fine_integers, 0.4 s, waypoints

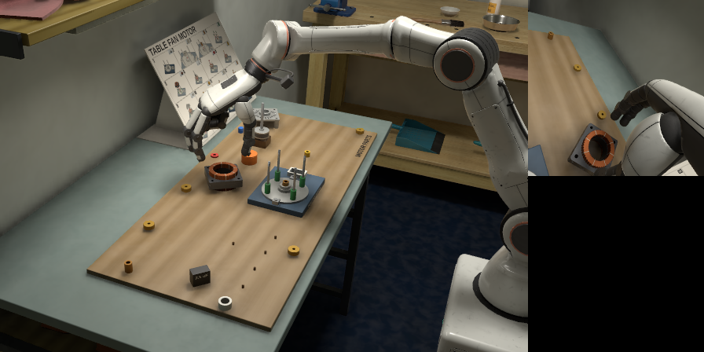R 760 -31 103, 1 1 -100, 81 59 1, 88, tips 21 12 177, 34 121 178, 9 121 178, -14 57 94, -31 56 84. Base. Camera 213 1103 766, 31 -81 -50, -92 -38 4
75953,-3063,10337,14190,27990,142,8806,2109,1165,17686,3394,12059,17776,921,12142,17778,-1393,5742,9360,-3071,5588,8433,0,0,0

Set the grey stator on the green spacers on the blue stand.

75952,-3077,6688,14187,27925,193,8815,2112,1358,17685,3393,11869,17777,920,12003,17779,-1396,5741,9330,-3014,5586,8411,-15,-25,-5
